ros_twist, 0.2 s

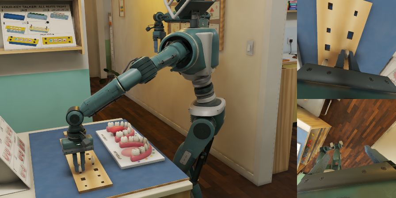R 335 -345 1165, 0 0 -100, 0 -100 0, 110. L 308 681 823, 1 -1 -100, 73 69 0, 13. Base. Camera -327 1579 1371, 35 -90 -26, -93 -36 -2

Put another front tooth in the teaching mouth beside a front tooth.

right_twist: {linear: {x: 0.000, y: 0.000, z: 0.000}, angular: {x: 0.00, y: 0.00, z: 0.00}}
right_gripper: {position: 0.110}
left_twist: {linear: {x: 0.000, y: 0.000, z: 0.000}, angular: {x: 0.00, y: 0.00, z: 0.00}}
left_gripper: {position: 0.009}
cmd_vel: {linear: {x: 0.000, y: 0.000}, angular: {z: 0.00}}
